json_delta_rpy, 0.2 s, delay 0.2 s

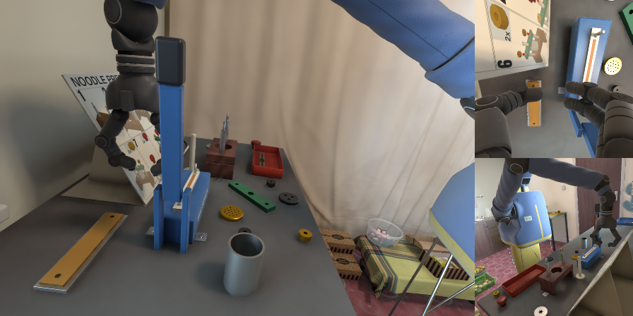R 791 94 109, -5 -2 -100, -97 -22 5, 35, tips 0 -29 159, 15 28 161, -15 28 161. Base. Camera 525 463 316, 21 -91 -36, -96 -26 12

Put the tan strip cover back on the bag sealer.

{"arm": {"position": {"x": 6.0, "y": 36.0, "z": -1.2}, "rotation": {"roll": 0.0, "pitch": -0.2, "yaw": 0.0}}}
